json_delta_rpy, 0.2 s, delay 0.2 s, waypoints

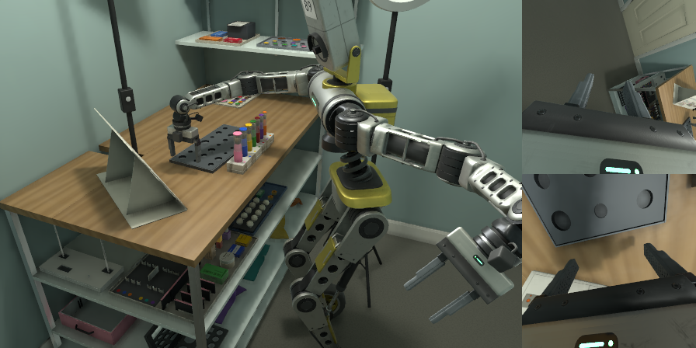R 558 -242 864, 0 0 -100, -86 51 0, 110. L 63 757 1089, 71 4 -70, 45 -80 41, 50. Base. Camera 360 1239 1606, -6 -87 -49, -100 7 0

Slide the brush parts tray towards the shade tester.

{"right": {"position": {"x": 0.1, "y": -0.1, "z": -2.6}, "rotation": {"roll": 0.0, "pitch": -0.2, "yaw": 0.0}}, "left": {"position": {"x": 0.0, "y": 0.2, "z": -0.3}, "rotation": {"roll": 0.3, "pitch": -0.1, "yaw": -0.3}}}
